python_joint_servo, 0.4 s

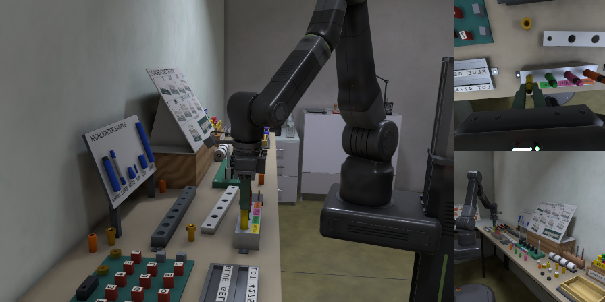R joints -61 32 101 0 46 47, 321 331 110, 1 1 -100, 25 -97 0, 14. Torso joints 443. Base. Camera 54 1136 437, 35 -91 -23, -93 -36 0
arm.servo_j([-1.059, 0.557, 1.764, -0.006, 0.810, 0.813])
arm.gripper.move(0.014)
torso.move(0.443)
base.move(0.000, 0.000, 0.000)

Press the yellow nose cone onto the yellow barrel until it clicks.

arm.servo_j([-1.058, 0.537, 1.756, -0.002, 0.847, 0.811])
arm.gripper.move(0.000)
